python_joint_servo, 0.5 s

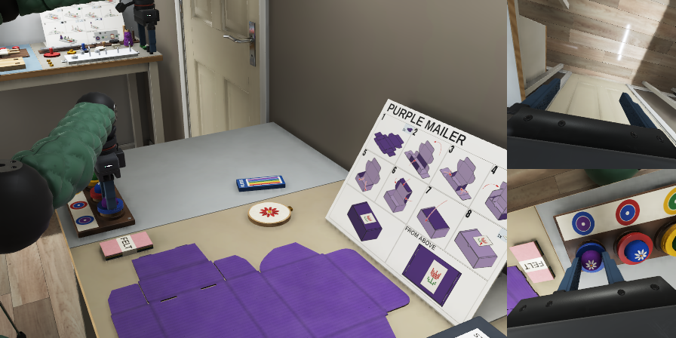R joints 91 70 -99 140 -96 84 -110, 499 -280 53, 0 0 -100, 0 100 0, 39. L joints 99 58 -88 94 95 -99 37, 809 416 233, 0 0 -100, 0 100 0, 110. Torso joints 546. Base. Camera 321 -1417 647, 39 81 -43, 90 -44 -1
right.servo_j([1.588, 1.215, -1.727, 2.442, -1.683, 1.474, -1.912])
right.gripper.move(0.039)
left.servo_j([1.726, 1.009, -1.543, 1.642, 1.663, -1.720, 0.642])
left.gripper.move(0.110)
torso.move(0.546)
base.move(0.000, 0.000, 0.000)

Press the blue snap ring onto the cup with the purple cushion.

right.servo_j([1.599, 1.216, -1.730, 2.444, -1.670, 1.478, -1.913])
left.servo_j([1.730, 1.008, -1.542, 1.640, 1.665, -1.724, 0.641])
torso.move(0.544)
